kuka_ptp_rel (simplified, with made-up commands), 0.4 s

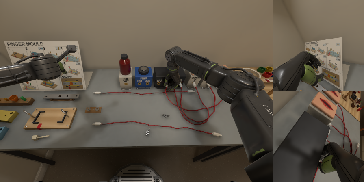R joints 78 23 -87 55 75 -92 133, 592 -191 46, 5 43 -90, -17 -88 -43, 6, tips 10 40 123, 23 61 126, 4 61 127, -13 58 123, -28 54 109. L joints 107 65 -114 119 31 -84 119, 532 365 221, 46 8 -88, -56 -75 -36, 25, tips 15 -27 124, 21 -66 125, 4 -67 125, -12 -67 121, -27 -69 109. Torso joints 460. Base. Head 0 50. Camera 94 1 575, 65 0 -76, 0 -100 0

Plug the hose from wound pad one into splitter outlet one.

R: PTP_REL {A1 -0.78, A2 4.31, A3 -0.42, A4 9.05, A5 -1.83, A6 1.67, A7 1.30}
R: GRIP(0.0)
L: PTP_REL {A1 0.07, A2 0.12, A3 0.01, A4 0.22, A5 -0.03, A6 -0.12, A7 0.02}
L: GRIP(25.1)
SET_base({forward 0.2, left 0.1, turn_left 0.05})
